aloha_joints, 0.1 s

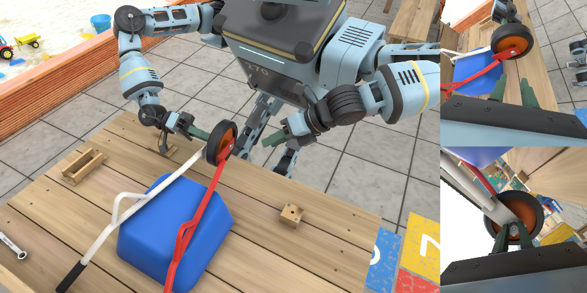R joints 135 27 -133 100 49 49 157, 473 29 134, -16 99 -1, -54 -10 -84, 20. L joints 17 116 18 134 -50 30 -77, 433 208 196, 30 -64 -70, -84 17 -51, 30. Torso joints 294. Base. Camera 972 479 758, -55 -45 -70, -63 77 0
[0.292, 2.027, 0.314, 2.338, -0.869, 0.522, -1.350, 0.27, 2.358, 0.480, -2.324, 1.743, 0.853, 0.848, 2.738, 0.18, 0.294, 0.000, 0.000, 0.000]

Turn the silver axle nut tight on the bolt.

[0.291, 2.028, 0.315, 2.338, -0.868, 0.522, -1.349, 0.27, 2.328, 0.504, -2.281, 1.741, 0.804, 0.827, 2.577, 0.25, 0.294, 0.000, 0.000, 0.000]
